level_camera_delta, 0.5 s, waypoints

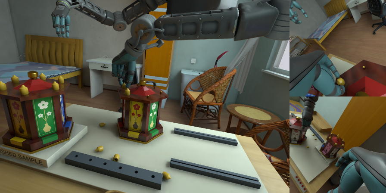R -412 -3 835, 0 100 0, 11 0 -99, 63, tips 15 8 124, 23 86 125, 6 86 126, -10 40 66. L -68 159 577, 0 100 0, 72 0 -69, 13, tips 15 -27 124, 15 -66 125, 6 -43 74, -10 -40 66. Base. Camera 1143, 3 34 94, 100 -8 0

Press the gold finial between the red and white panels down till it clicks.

R500500500 L500502499500500500487t501490498i502511499m500500500r500500500
